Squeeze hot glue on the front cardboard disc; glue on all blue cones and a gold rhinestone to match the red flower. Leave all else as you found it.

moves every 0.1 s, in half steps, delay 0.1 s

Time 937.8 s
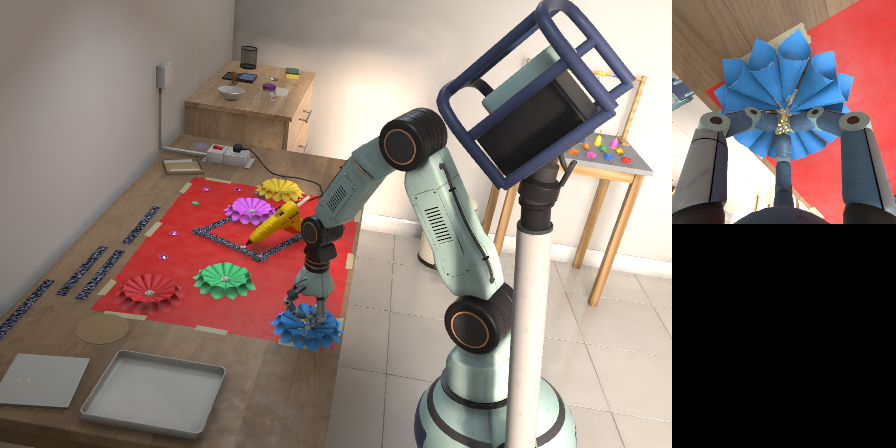C527 R514740579500600500455500589016t500484633i514508631m486507632e548605545

R499516502
hold
R500502500
hold
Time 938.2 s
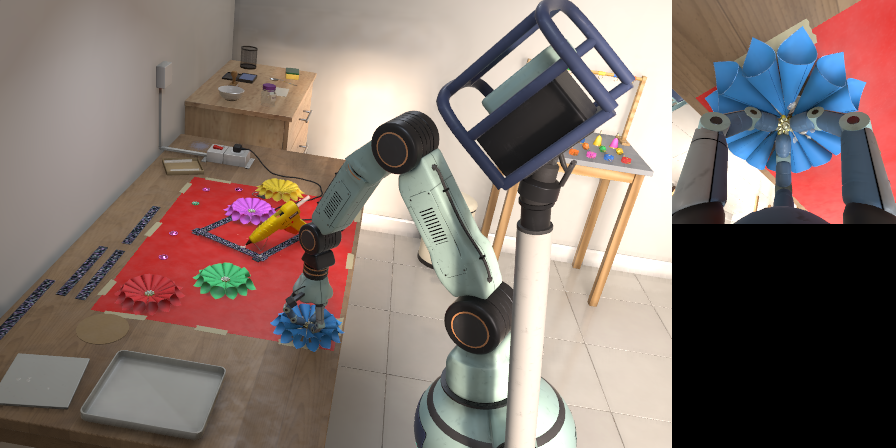C527 R514743580500600500455500589016t500484633i514508631m486507632e547606546

hold
R500502500t500501499i499499500m502500499
R502504501t500499500i499500500m501500500
Rt500498500i502501500m498501500
Rt500495500i504502499m496502500
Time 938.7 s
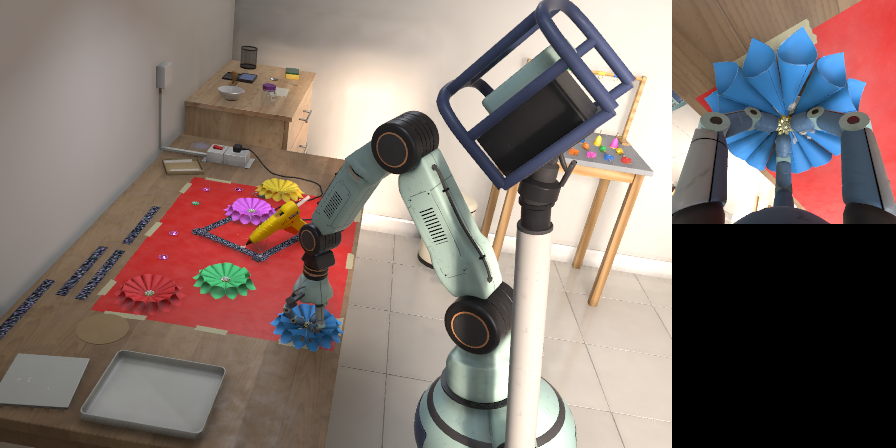C527 R514743580500600500455500589016t500484632i514508632m486508632e547606546

R500498500
R500494500i502501500
R500492500
R502490501i500500501m499501500
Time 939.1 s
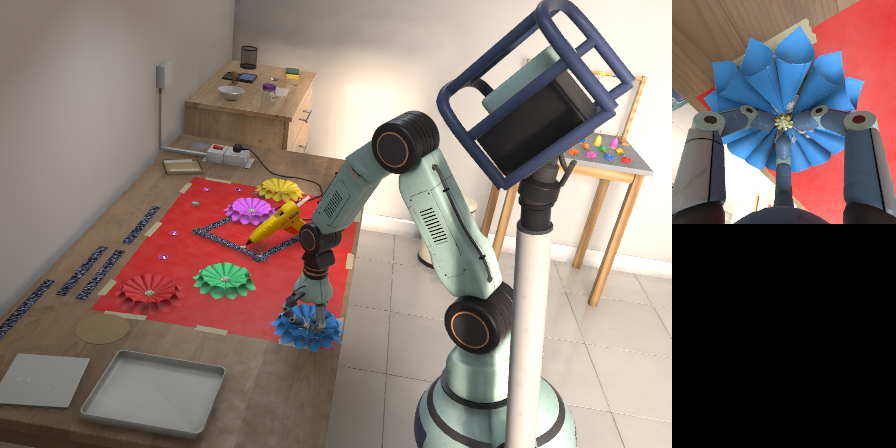C527 R514742580500600500455500589024t500480632i518510631m482509632e548606546

hold
R500498500i500501501
hold
hold
Rt500505500i496498500m504498500
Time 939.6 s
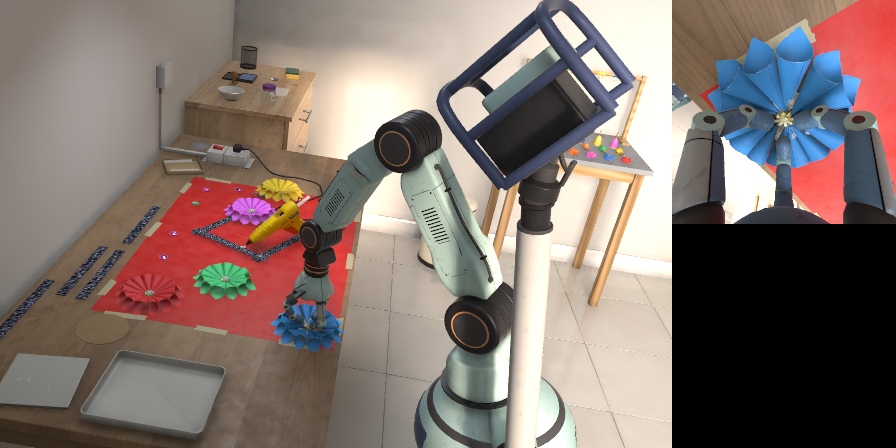C527 R515741580500600500455500589025t500479632i518511632m482510632e548605546

hold
Ri496497500
Rt500503500i497498500m504498500
Rt500501500i498498499m502499499
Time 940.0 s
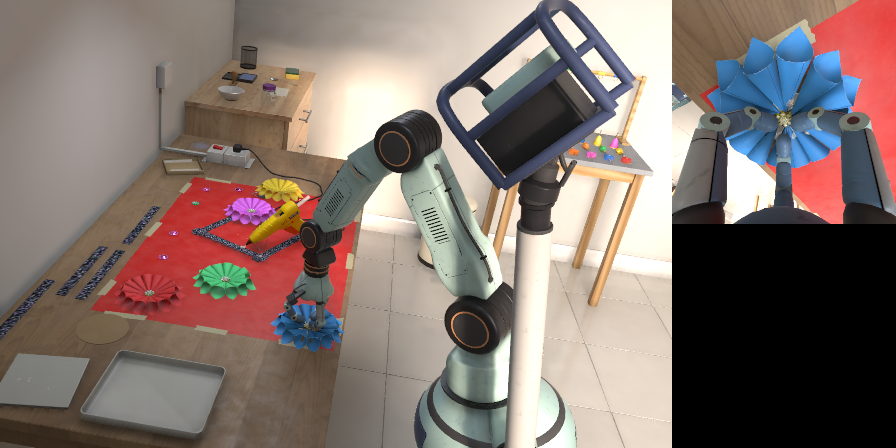C527 R515741580500600500455500589016t500484632i514508632m486508632e548605546

Rt500502500i498499500m502499500
Rt500501499i497498499m502499499
Rt500499500i500500501m500501500
Rt500501499i498499499m502499499
Rt500499501i501500501m499501501
Rt500502499i498499498m502499499
Rt500503499i495497497m504497498
Rt500500501i501501501m500500501
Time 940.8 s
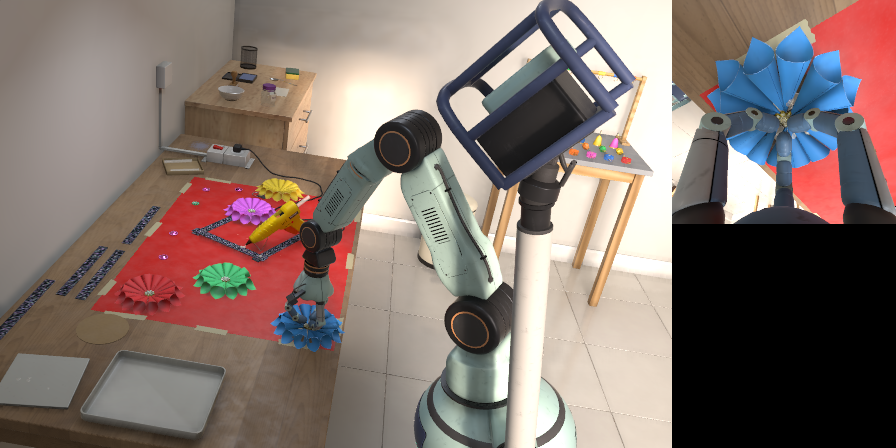C527 R515741580500600500455500589011t500486632i511506632m488507632e548605546

hold
hold
Ri502501501
R500502500
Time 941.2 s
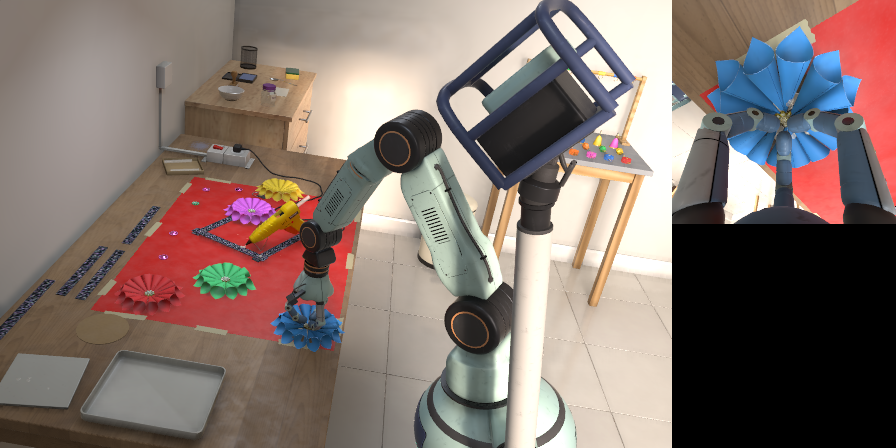C527 R515741580500600500455500589012t500486633i512507633m488507633e548605546

R500504500
R500506500
R500506500
R500506500
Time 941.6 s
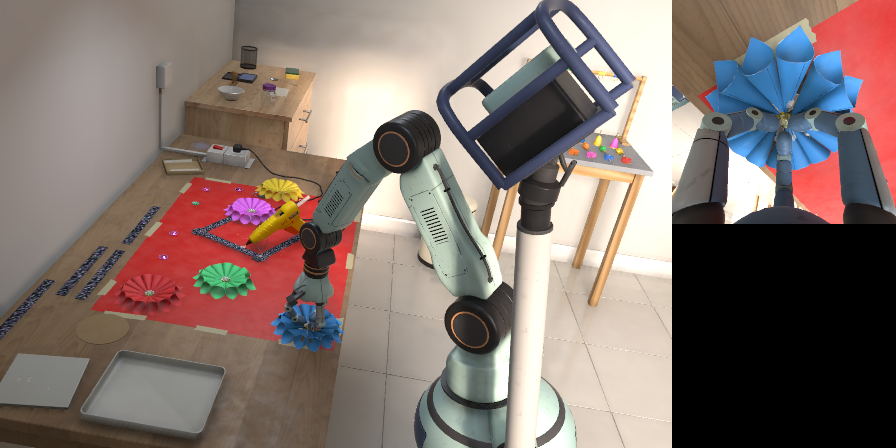C527 R515742580500600500455500589012t500486633i512507633m488507633e547606546

R500506500
R500508500
R500508500
R500500500
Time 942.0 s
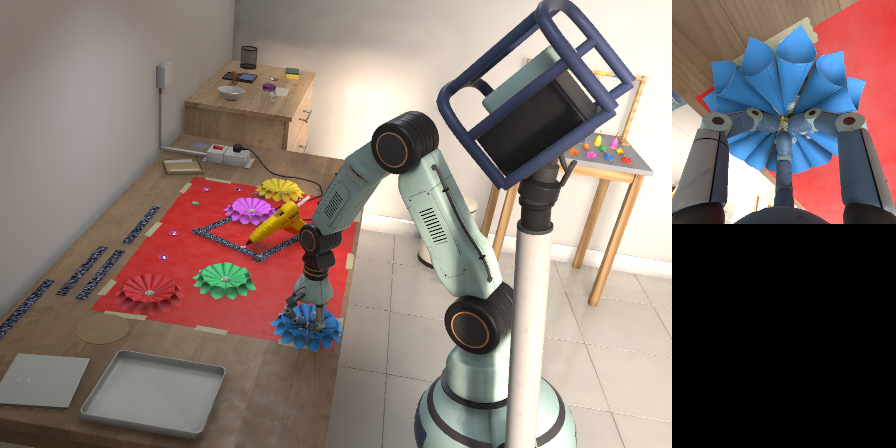C527 R515743580500600500455500589011t500486632i512507632m488507632e547606547

R500498500
hold
hold
hold
hold
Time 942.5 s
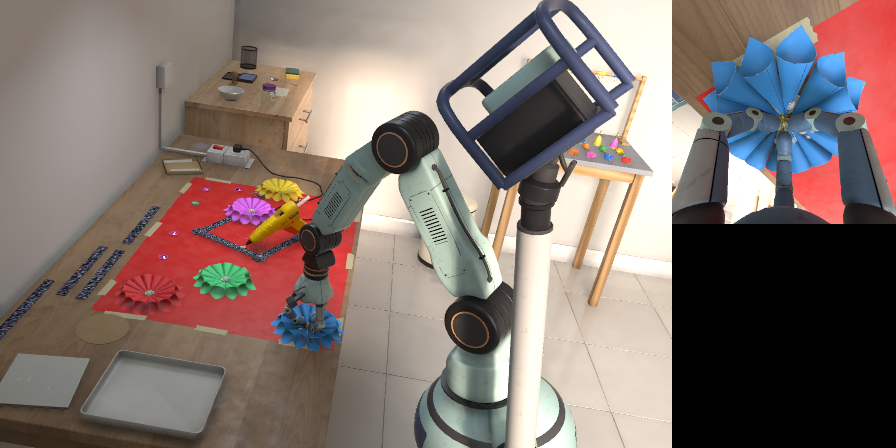C527 R515743580500600500455500589012t500486633i512507633m488507633e547606546

R500502500
hold
R500502500
hold
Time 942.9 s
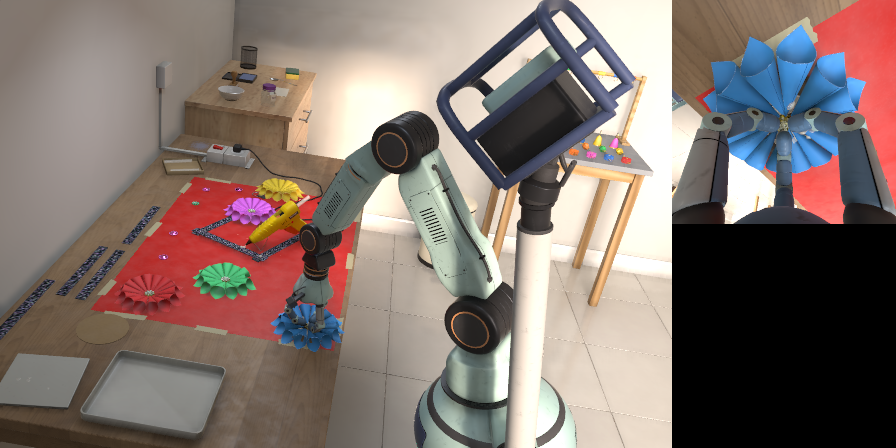C527 R515743580500600500455500589012t500486633i512507632m488507633e547606546

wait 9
Ri501501501
hold
hold
R500498500499500502500
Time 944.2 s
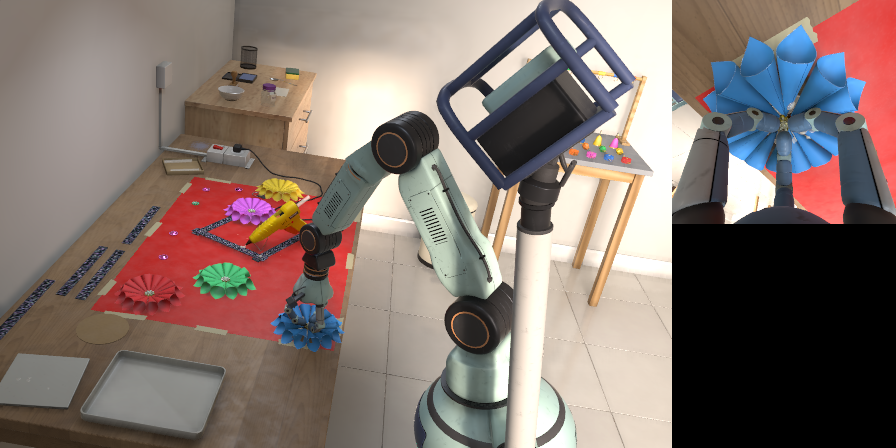C527 R515743580500600500455500589012t500486633i512507632m488507633e547606546

R498492499
R500482500
R500472500
R500464500i500499500
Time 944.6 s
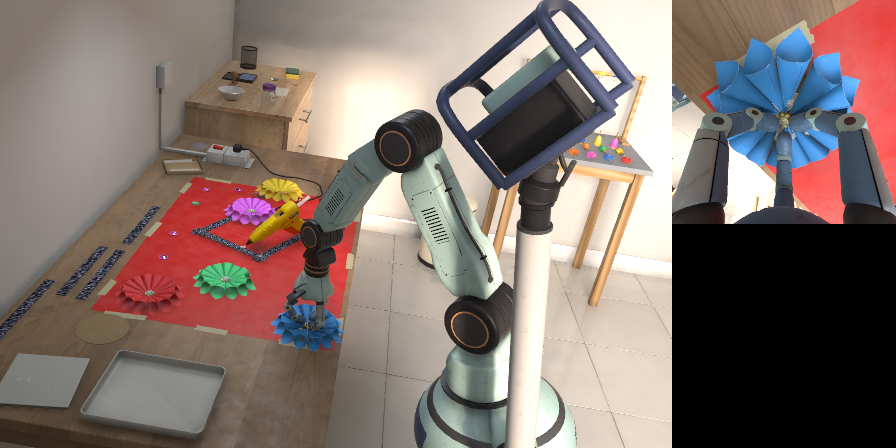C527 R514739580499600500455500589013t500486633i513508633m488507633e549604545

R500460500
R500470500
R500482500
hold
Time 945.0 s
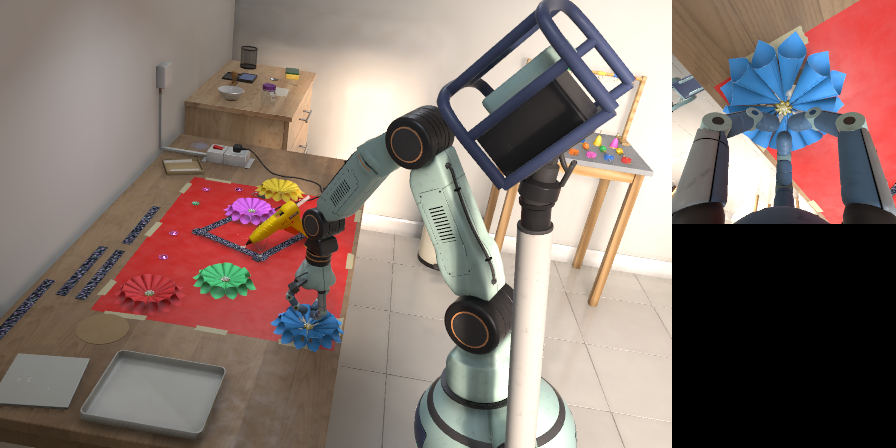C527 R514733580499600500455500589012t500486633i513507633m488507633e553601542

hold
hold
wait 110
R500508500t500497500i502502500m497502500
R501520498
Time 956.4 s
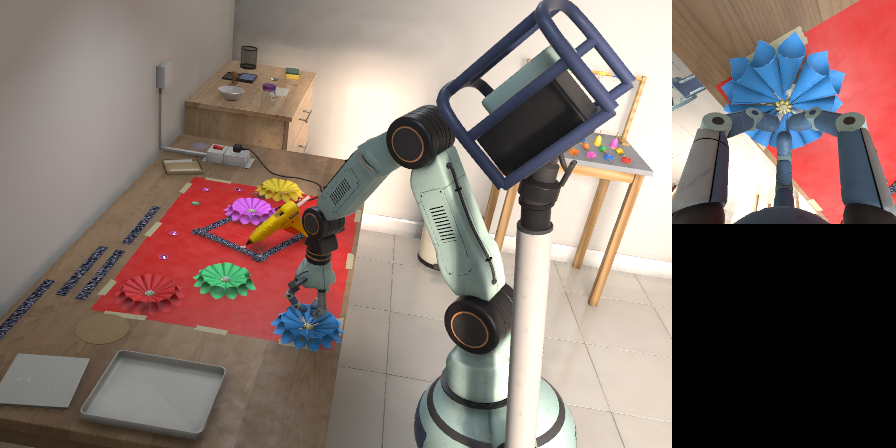C527 R514733580499600500455500589012t500486633i513507633m488507633e553602542

R500530500
R500536500
R500532500
R500524500
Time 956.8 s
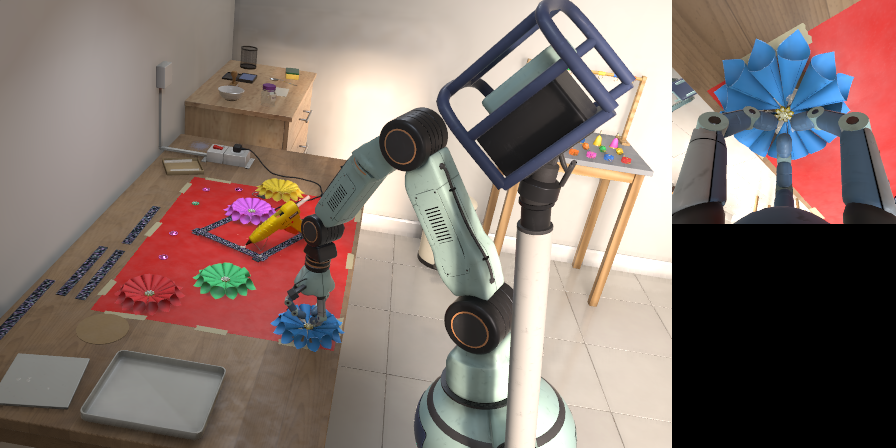C527 R515740579500600500455500589018t500483633i515508633m485509633e549605545

R500516500
R500508500
hold
hold
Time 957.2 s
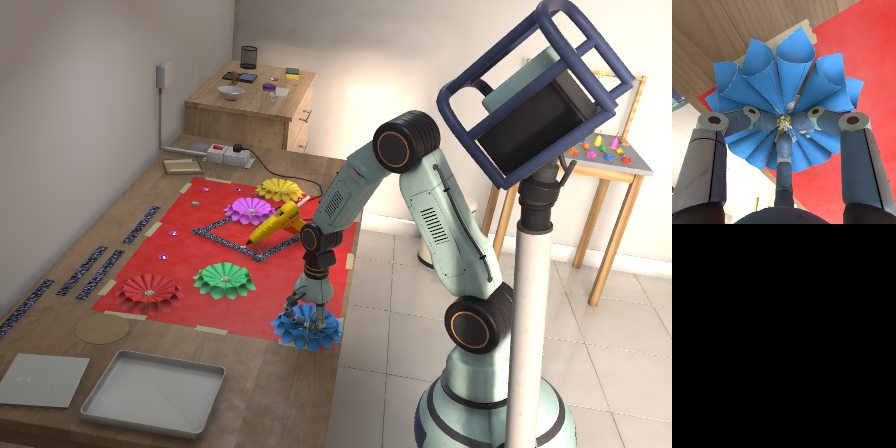C527 R515743579500600500455500589018t500483633i515509633m485509633e547606546

hold
R500502500
R500504500
hold
R500502500
hold
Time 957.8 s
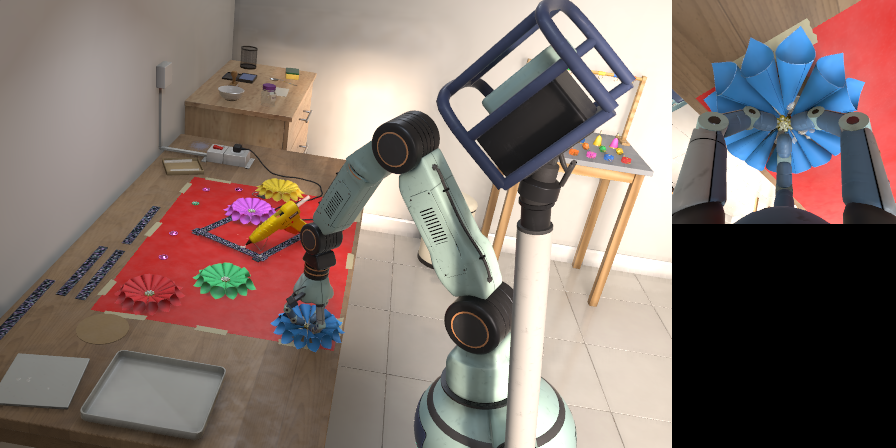C527 R514743579500600500455500589018t500483633i515509633m485509633e547606546

hold
hold
R500502500
Rm499499500
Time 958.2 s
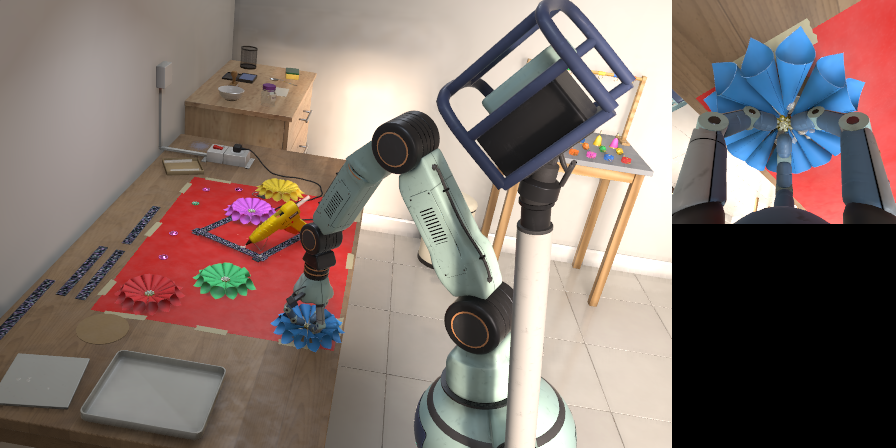C527 R514743579500600500455500589018t500483633i515509633m485509633e547606546

hold
hold
hold
Rt500499499
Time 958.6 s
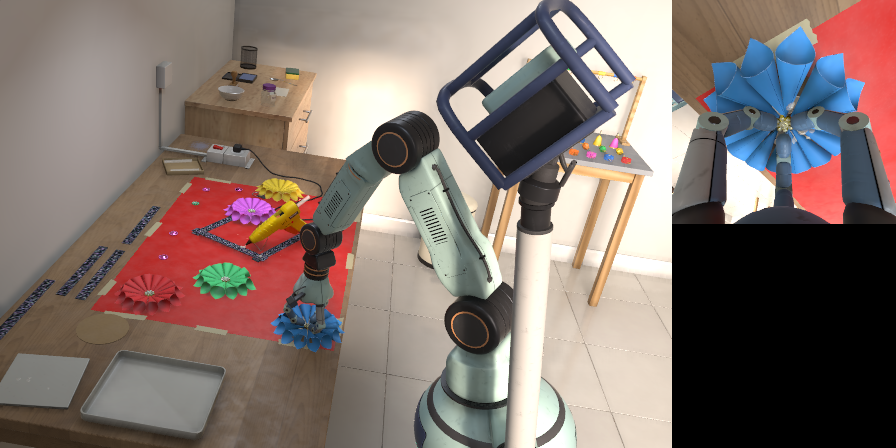C527 R514743579500600500455500589018t500483633i515509633m485508632e547606546

hold
Rt500499500
R500498500m499501501
R500492500i501500499
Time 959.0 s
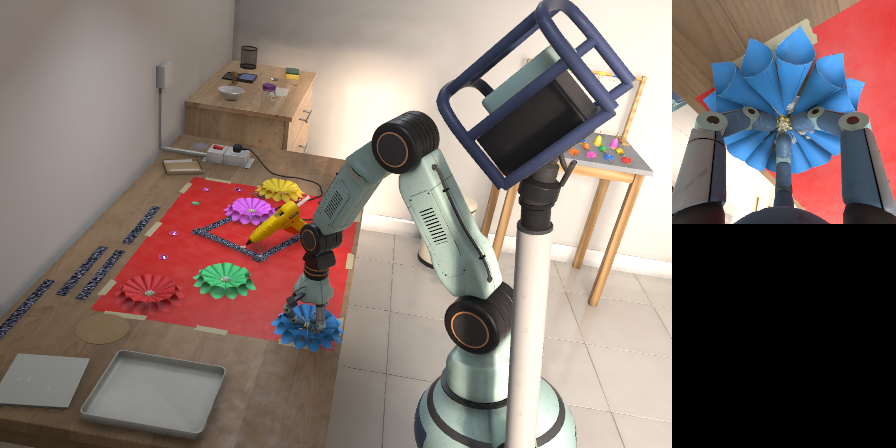C527 R514743579500600500455500589019t500482632i515509633m485508633e547606546

R500482500m500501500
R500470500
R500468500
R500472500t500501500
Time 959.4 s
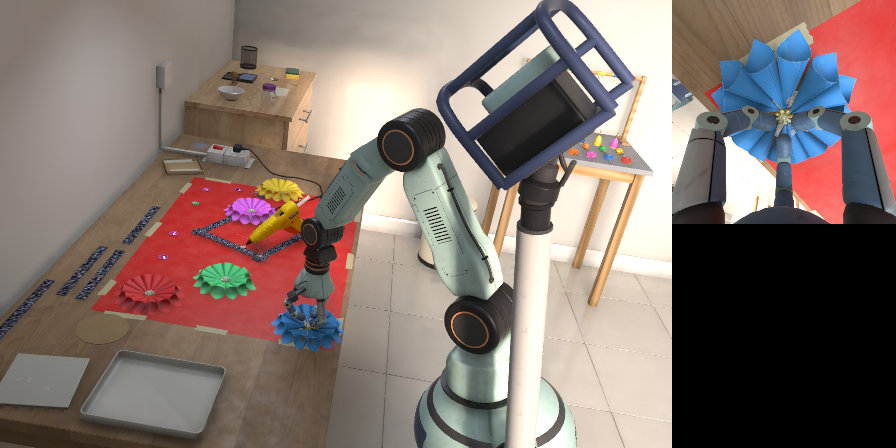C527 R514737579499600500455500589019t500482632i515508632m485509633e550603544

R500482500
R500492500
hold
hold
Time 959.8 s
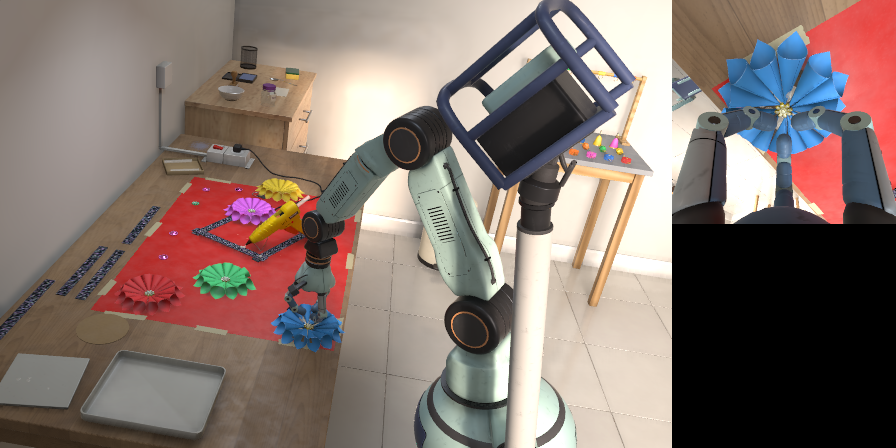C527 R514735579499600500455500589017t500484634i515508632m486508633e552602543

Rt500501501i499500500m501499500
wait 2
Rt500501501
Rm501500500
hold
Rt500501501
Rm501499500
Ri499499500
Rt500501501
hold
Rm501500500
R500496500t500505500i497499501m503499501
R500480500
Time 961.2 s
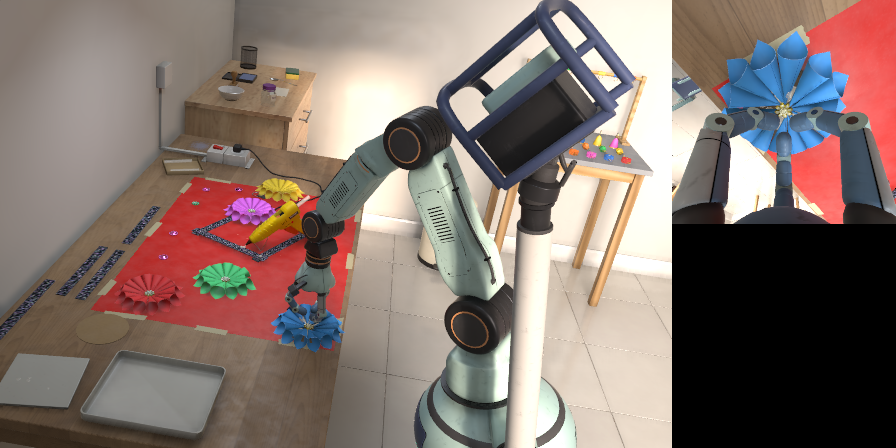C527 R514735579500600500455500589013t500487635i513508632m488507633e552602543

R500466500m502498501
R500474500i498498500m502498500
Rt500500501i498498501m502498501
Ri498498501m503499501
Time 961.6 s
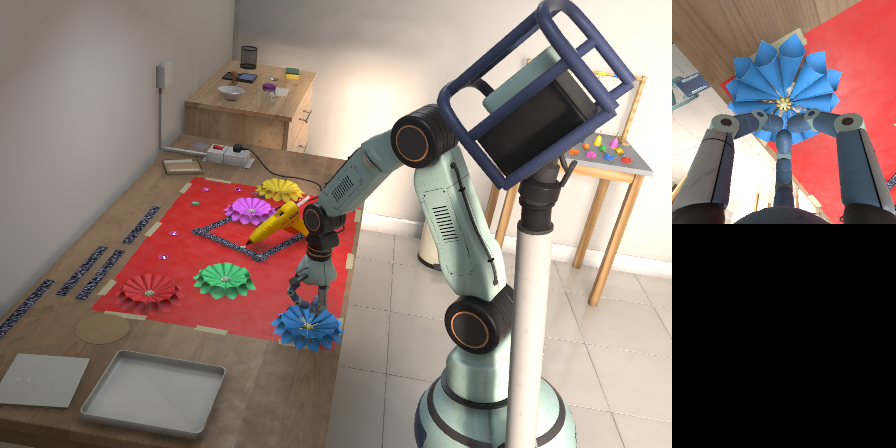C527 R515730579499600500455500589006t500490635i511506633m490505634e555600541

Ri497499501m503499501
hold
Rt500491506i506504506m493504506
Rt500469513i527515515m474515514
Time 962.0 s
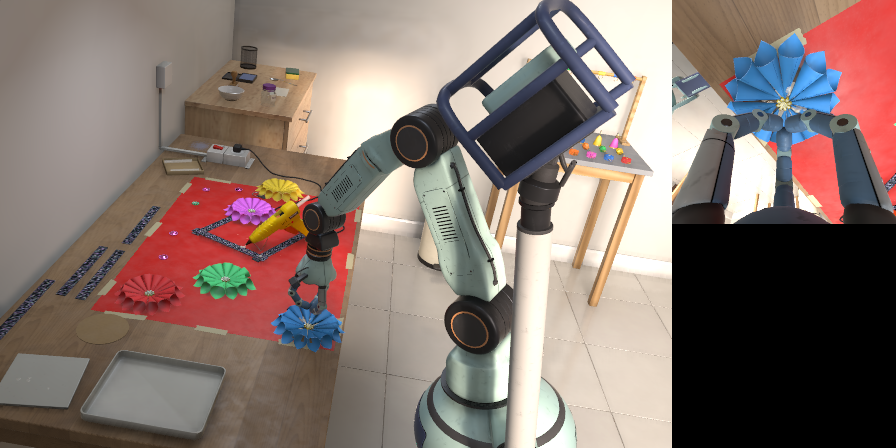C527 R514730579500600500455500589005t500489637i509505635m492505636e555600541

Rt500446513i548528515m455526515
Rt500443506i551529508m445531507
Rt500459498i541524498m458524499
Rt500476495m475514495
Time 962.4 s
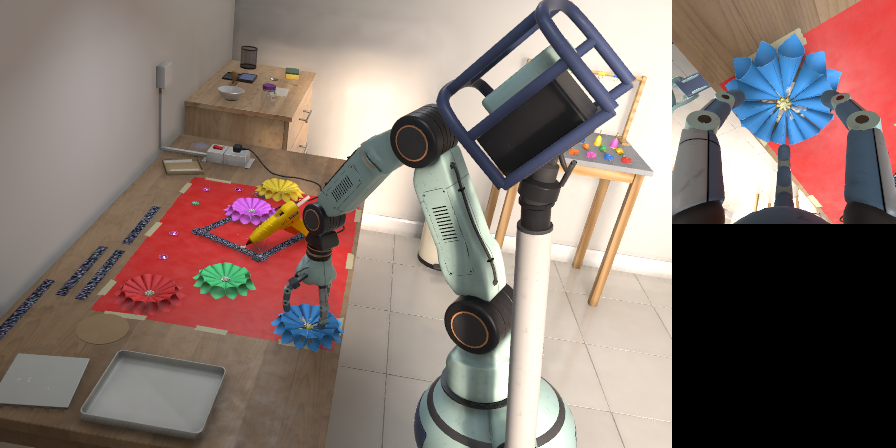C527 R514730579500600500455500589125t500429650i561535650m439535650e555600541

Rt500489497
Rt500495499i504502499
Rt500498500
hold
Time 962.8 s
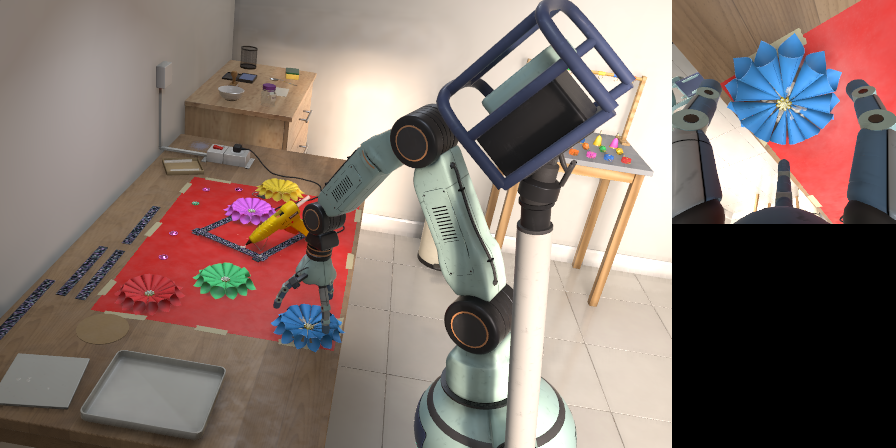C527 R514730579500600500455500589142t500418647i571541647m429541647e555600541

Rt500506500i494497500m505497500
Rt500513500i489494500m511494500
hold
Rt500510500i491495500m510494500
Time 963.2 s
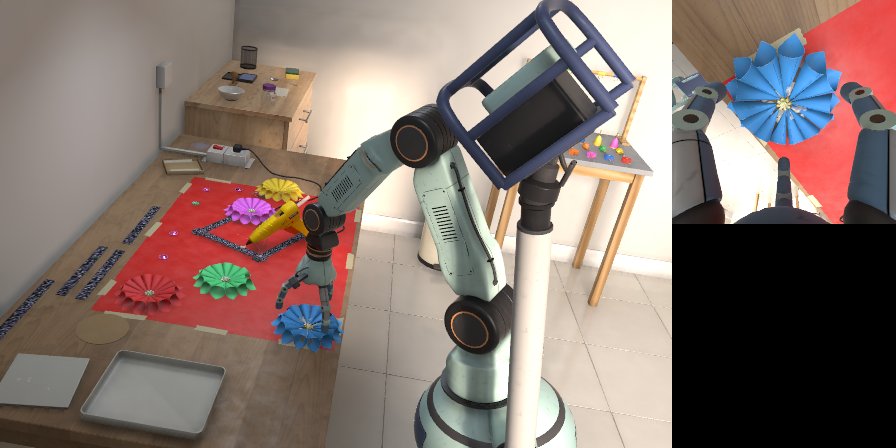C527 R514730579500600500455500589127t500428647i562536647m439536647e555600541

Rt500506500i491494500m510494500
Rt500505500i490494500m510494500
Rt500505500i491494500m510494500
Rt500506500i491495500m510494500
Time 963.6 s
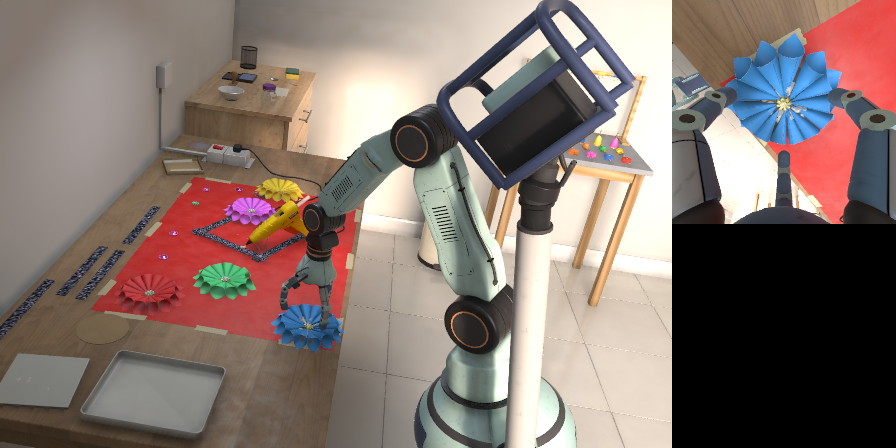C527 R514730579500600500455500589105t500436647i551530647m449529647e555600541

Rt500508500i490494500m510494500
Rt500508500i490495500m510494500
Rt500509500i490494500m510494500
Rt500509500i490494500m510494500
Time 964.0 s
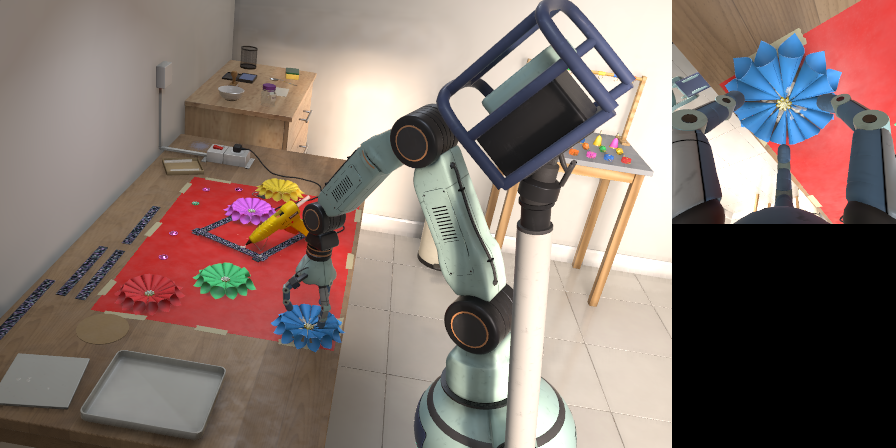C527 R514730579500600500455500589082t500445647i541524647m461522647e555600541

Rt500509500i490494500m511494500
Rt500509500i489494500m511494500
Rt500512500i489494500m511494500
Rt500512500i489494500m511494500
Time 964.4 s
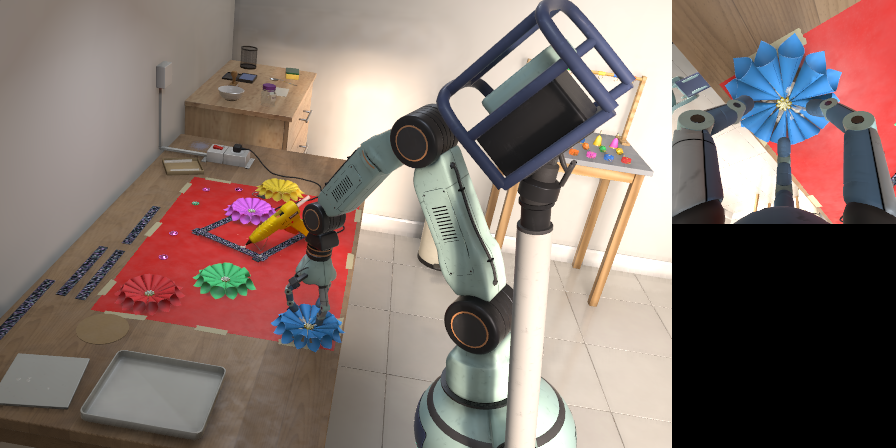C527 R514730579500600500455500589056t500457647i529517647m473516647e555600541

Rt500513500i489493500m511494500
Rt500513500i489493500m511494500
Rt500513499i494497499m505497499
Rt500513499i494497499m505497499
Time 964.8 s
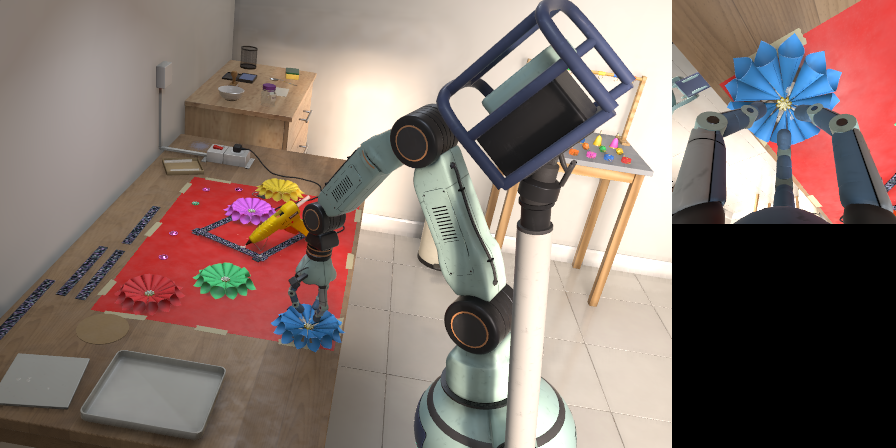C527 R514730579500600500455500589027t500473647i517510647m484509647e555600541

Rt500506500i497499499
Rt500502499i493496498m507496498
Rt500504500i498499500m501499500
Rt500505500
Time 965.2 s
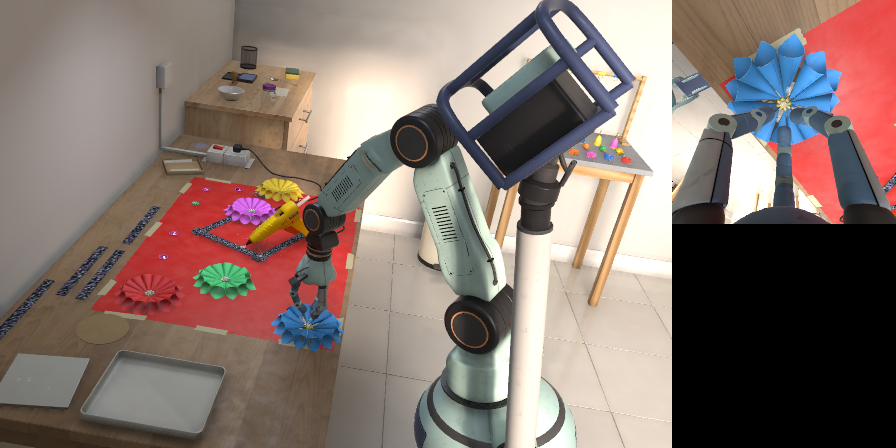C527 R514730579500600500455500589015t500479646i512507646m489506645e555600541

Rt500504500
Rt500500499i499500500m499500500
Rt500501500i501500500m499501500
hold
Rm499501501
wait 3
